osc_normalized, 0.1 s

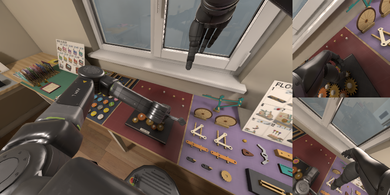R 435 28 432, 0 0 -100, 100 0 0, 96, tips 15 -12 123, 21 106 124, 4 106 125, -13 107 122, -28 104 102. L 421 70 53, -1 0 -100, -100 7 1, 15, tips 15 -32 124, 24 -61 125, 6 -62 125, -10 -40 66, -22 -39 59. Camera 105 34 575, 61 29 -74, 40 -92 -3

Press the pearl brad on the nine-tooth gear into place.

[0.006, 0.001, -0.002, 0.000, 0.003, 0.000, -1.00, 0.000, 0.000, 0.000, 0.000, 0.000, 0.000, 0.000, 0.000, 0.000, 0.000, 0.000, 0.000, 0.000, 0.000, 0.000, -0.019, 0.003, 0.008, 0.000, 0.000, 0.000, 0.70, 0.000, 0.000, 0.000, 0.000, 0.000, 0.000, 0.000, 0.000, 0.000, 0.000, 0.000, 0.000, 0.000, 0.000, 0.000]
